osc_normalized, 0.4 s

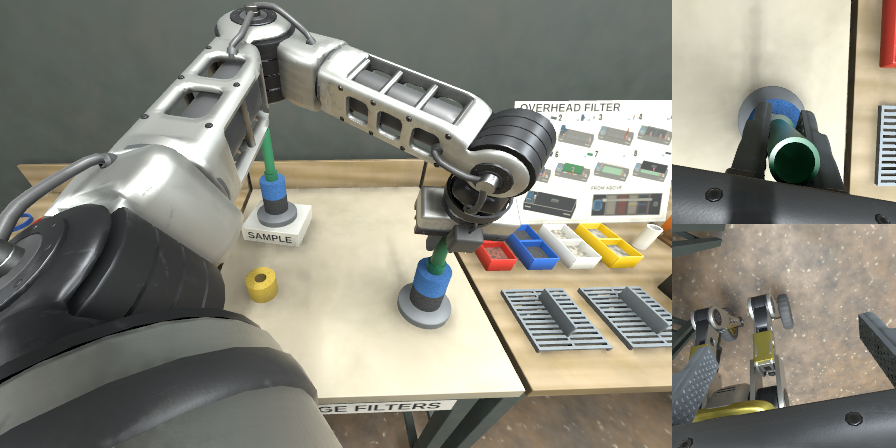R 315 -252 1109, 0 0 -100, 0 -100 0, 110. L 419 228 972, 31 30 -90, 70 -71 0, 20. Base. Head 53 38. Camera 92 69 1264, 47 63 -62, 80 -60 0

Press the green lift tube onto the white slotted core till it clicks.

[0.000, 0.000, 0.000, 0.000, 0.000, 0.000, -1.00, -0.004, -0.001, 0.036, 0.000, 0.000, 0.000, 1.00, 0.000, 0.000, 0.000, 0.000, 0.000]
